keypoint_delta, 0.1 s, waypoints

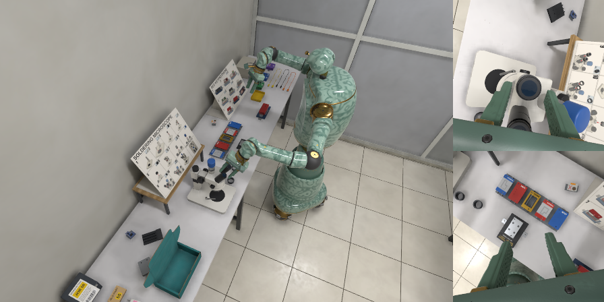R 154 1032 1435, -34 93 -13, -37 0 93, 46. L 7 1141 866, -57 81 -12, -79 -50 34, 46. Base. Camera 1443, 1 75 67, 100 -1 0

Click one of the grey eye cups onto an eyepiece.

R501500500499500500499500500 L536464508498503521514509499 B500500500
